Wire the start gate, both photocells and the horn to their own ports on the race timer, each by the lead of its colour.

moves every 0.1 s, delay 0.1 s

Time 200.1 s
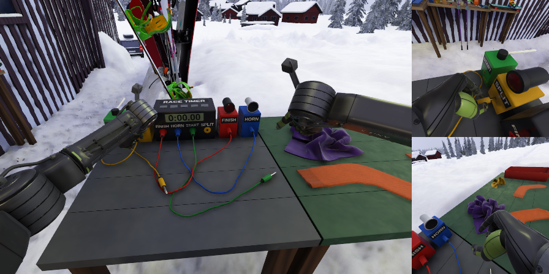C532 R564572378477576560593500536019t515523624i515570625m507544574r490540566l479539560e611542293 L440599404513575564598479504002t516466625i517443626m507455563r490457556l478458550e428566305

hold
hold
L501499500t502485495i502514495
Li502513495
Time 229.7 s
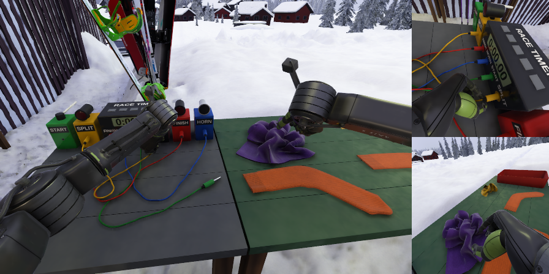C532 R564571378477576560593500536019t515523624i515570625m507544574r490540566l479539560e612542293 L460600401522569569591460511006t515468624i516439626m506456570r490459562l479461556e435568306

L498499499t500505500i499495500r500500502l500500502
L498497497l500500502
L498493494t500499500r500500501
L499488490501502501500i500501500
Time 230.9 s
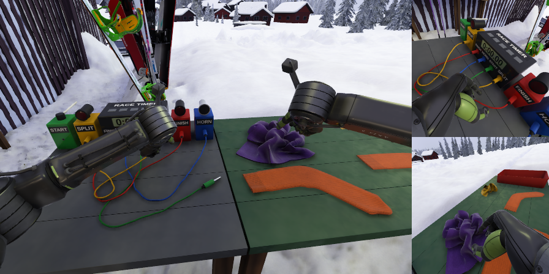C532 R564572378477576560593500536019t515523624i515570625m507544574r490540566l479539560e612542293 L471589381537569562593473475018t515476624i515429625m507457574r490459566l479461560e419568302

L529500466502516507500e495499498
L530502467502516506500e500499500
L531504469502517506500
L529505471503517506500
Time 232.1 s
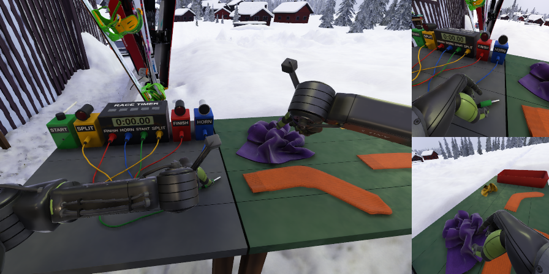C532 R564572378477576560593500536019t515523624i515570625m507544574r490540566l479539560e611542294 L502599352552576539561499421018t515476624i515429625m507457574r490459566l479461560e418571302

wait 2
Lt500499500i501502500
L500501501501501500500t500494499i501507499r500500499l500500499
L501503502501502500500t500497500i500504500r500501500l501500500
L501504502500502500500t501493498i501507498m500500499r500500499l500500499
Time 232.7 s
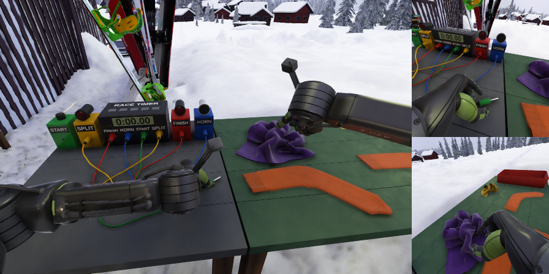C532 R564572378477576560593500536019t515523624i515570625m507544574r490540566l479539560e611542294 L503601352552576538560500420016t515475624i515432625m507457574r490459566l479461560e419571302

L500504501500502500500t500501500i499500500m500500501r500500501l500500501
L500504501500502500500t501493498i501508498m500500499r500500499l500500499
L500504501500502500500t501487496i502513496m500500497r500500497l501500497
L500504501t499502501i499497501m500500501r500500501l501500500
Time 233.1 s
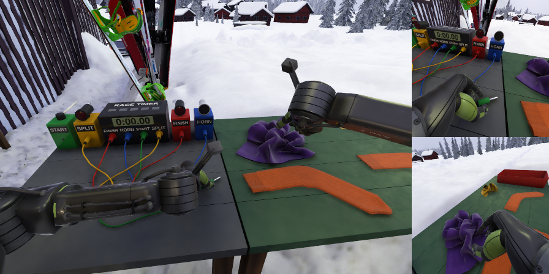C532 R564572378477576560593500536019t515523624i515570625m507544574r490540566l479539560e611542294 L504603353553576537557500418009t516471623i515436624m507457574r490460566l479461559e418572301

L500504501500501500500r500500501l500500501
L500504500500502500500i498490503
L500504500t500504501l500500501
L500505500501501500500
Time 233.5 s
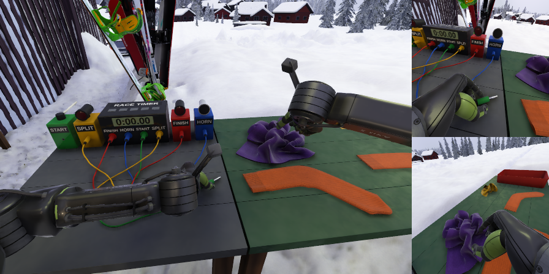C532 R564572378477576560593500536019t515523624i515570625m507544574r490540566l479539560e611542294 L504605354554577535555500416011t515471624i515435625m507457575r490460566l479461559e418573301

L500505500501501500500
L500505499
L499503499
L499501499
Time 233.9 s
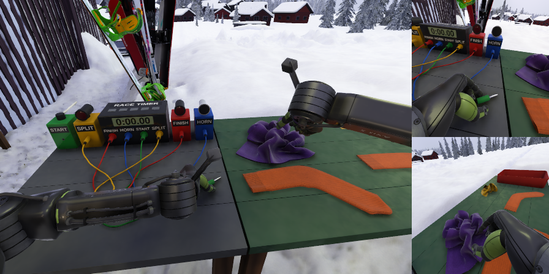C532 R564572378477576560593500536019t515523624i515570625m507544574r490540566l479539560e611542294 L504608354554576535554500416012t515473624i515434625m507457575r490460566l479461560e418575301

hold
hold
L499503501
L498505502t499495500i501505500
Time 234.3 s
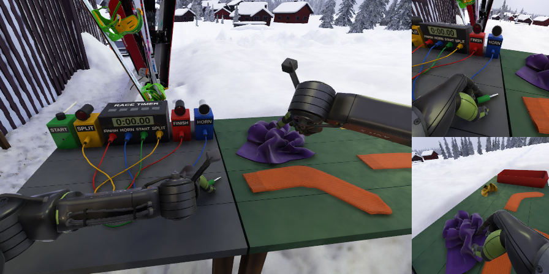C532 R564572379477576560593500536019t515523624i515570625m507544574r490540566l479539560e611542294 L504608354554576535554500416012t516473624i515434625m507457575r490460566l479461560e417575301

hold
Li500505500
Lt497494500i500505500
Li500506500
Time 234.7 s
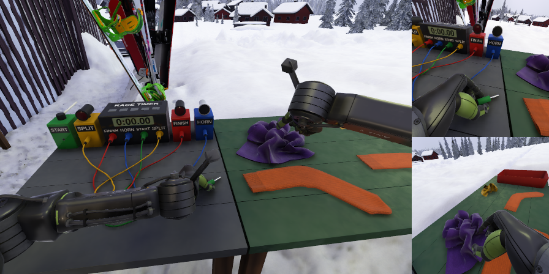C532 R564572379477576560593500536019t515523624i515570625m507544574r490540566l479539560e611542294 L504608355555576536554501416007t517469625i516439626m507457575r490460566l479461560e417576301

Lt498494500i501506500
Li500504499
Lt499488496i502512496m500500498r500500499l500500499
Lt500478491i504522490m500500497r500500497l500500497
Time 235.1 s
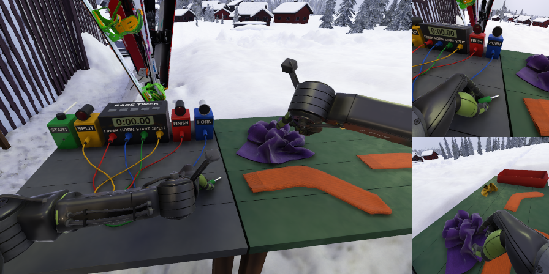C532 R564572379477576560593500536019t515523624i515570625m507544574r490540566l479539560e611542294 L504608355555576536554501416003t518467626i516441626m507457575r490460566l479461560e417576301

Lt501470486i505529485m500500497
Lt500471487m500500497r500500497l501500497
L499499500t501472488i496527486m500500497r500500497l501499497
L497494499t502472488m500500497e499493501
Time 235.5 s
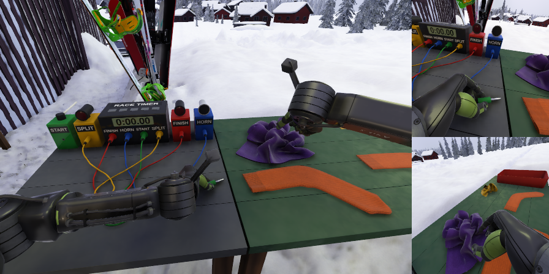C532 R564572379477576560593500536019t515523624i515570625m507544574r490540566l479539560e611542294 L504608355555576535554500416000t517465624i518442626m507457571r490460562l479461556e417576301

L492486496m500500497r500500497l500499498e494488500
L485477494500499500500t504475490i504525489m500500497r500500497l500500498
L471475495500494500500t503483494i503517494m500500497l500500498
L457476498500489500500t503487495i502513495m500500497r499499498l500499498
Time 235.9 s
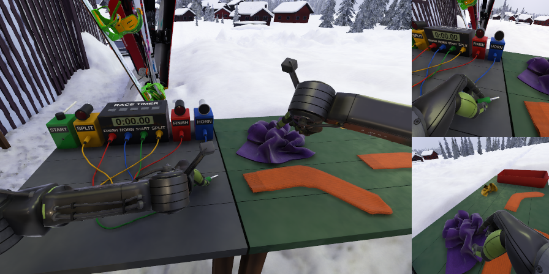C532 R564571378477576560593500536019t515523624i515570625m507544574r490540566l479539560e611542294 L499601353554576536555500417001t516465624i516442626m507457567r491460559l479460553e414572300

L449482502500486500500t503485495i502515494m500500497e472490486
L446487505500486500500t502482494i502518493m500499498l500499499e472490484
L445491507500486500500t501484495i502516494m500499498r500499499l500499499e473494482
L445493507500487500500t501486495i502513495e473495480
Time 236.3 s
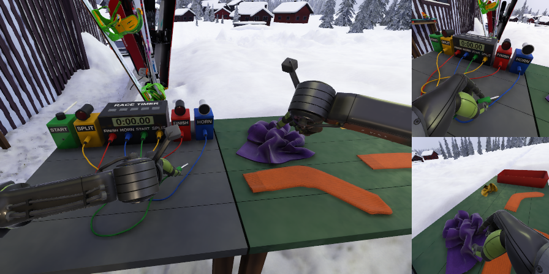C532 R564571378477576560593500536019t515523624i515570625m507544574r490540566l479539560e611542294 L477595356545576546571500429001t518466625i516442626m507456564r490459557l478459552e403568294

L446495508500488500500m500499499r500499499e474496479
L446496509500489500500i502514495r500498499e475496478
L445497510500489500500t501486496e479497479
L446498510500489500500e480497479
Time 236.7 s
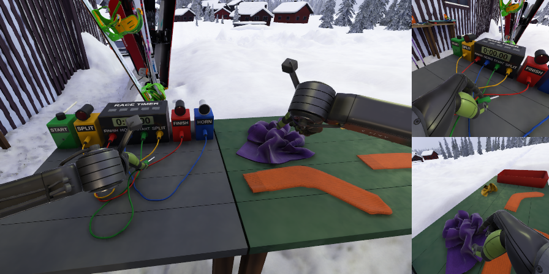C532 R564572378477576560593500536019t515523624i515570625m507544574r490540566l479539560e612542294 L453593360537576553582500443002t518466624i516442626m507455563r490457556l478458551e392566285

L446499510500489500500
L447499511500490500500
L446500511500490500500
L446501511500489500500
